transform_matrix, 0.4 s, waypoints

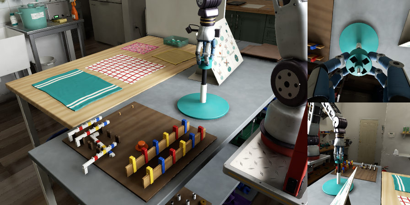R 656 -202 1090, 0 0 -100, 28 -96 0, 39, tips 19 -27 146, 18 28 146, -18 27 146, -18 -28 146. Base. Camera 78 735 1499, 60 -63 -49, -74 -67 -4
matrix: 0.961 0.275 -0.002 0.656 0.275 -0.961 0.004 -0.202 -0.001 -0.004 -1.000 1.090; gripper: 0.039; thumb: 0.019 -0.027 0.146; index: 0.018 0.028 0.146; middle: -0.018 0.027 0.146; ring: -0.018 -0.028 0.146
base: 0.000 0.000 0.000

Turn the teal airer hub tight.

matrix: 0.792 -0.611 -0.003 0.656 -0.611 -0.792 0.004 -0.202 -0.005 -0.002 -1.000 1.090; gripper: 0.024; thumb: 0.018 -0.005 0.138; index: 0.018 -0.005 0.133; middle: -0.018 -0.005 0.133; ring: -0.018 0.004 0.133
